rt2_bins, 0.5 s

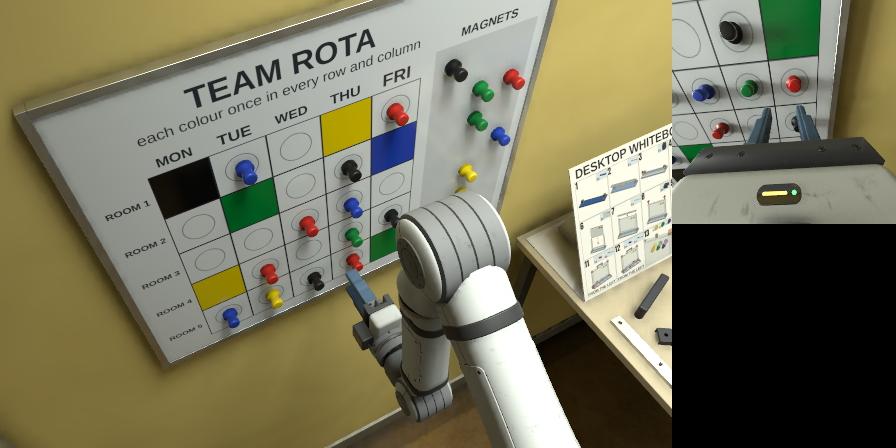R 585 172 1007, 94 34 0, 0 1 -100, 35. Camera 19 246 1880, 63 -5 -78, -13 -99 -4

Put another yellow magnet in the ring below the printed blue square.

0 159 45 141 128 128 128 174
